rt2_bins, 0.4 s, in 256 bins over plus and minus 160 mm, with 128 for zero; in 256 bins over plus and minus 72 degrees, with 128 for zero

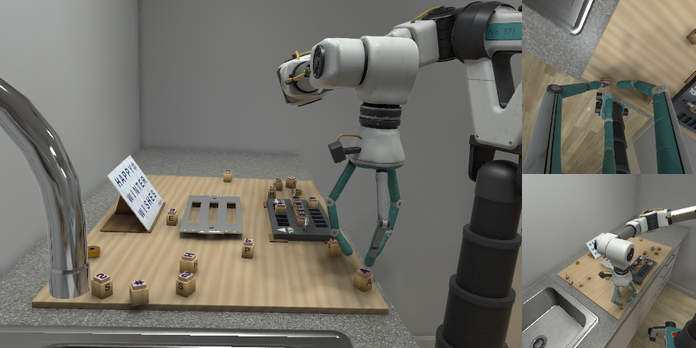R 471 101 70, -1 0 -100, -39 -92 1, 36, tips 0 -25 199, 21 12 199, -22 12 199. Base. Camera 935 611 360, -45 -86 -25, -89 46 5

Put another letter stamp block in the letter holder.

0 128 129 126 128 128 129 202 128 128 128 128 128 128 128 128 128 128 128 128
